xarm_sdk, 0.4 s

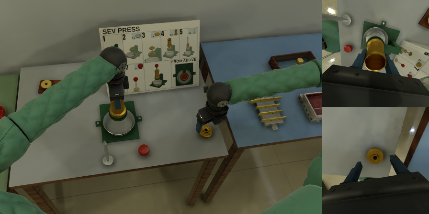R 544 -260 59, 0 0 -100, -4 -100 0, 80. L 745 39 185, 0 0 -100, 94 -34 0, 50. Camera 139 275 1085, 46 -33 -82, -51 -86 6
right.set_servo_cartesian([543.8, -259.9, 59.2, -180.0, 0.1, -2.2])
right.set_gripper_position(619)
left.set_servo_cartesian([744.8, 39.2, 184.7, -179.9, 0.0, 70.4])
left.set_gripper_position(385)

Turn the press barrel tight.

right.set_servo_cartesian([543.7, -259.8, 59.3, -180.0, 0.1, -2.2])
left.set_servo_cartesian([744.5, 38.6, 184.3, -179.9, 0.0, 35.3])
left.set_gripper_position(307)
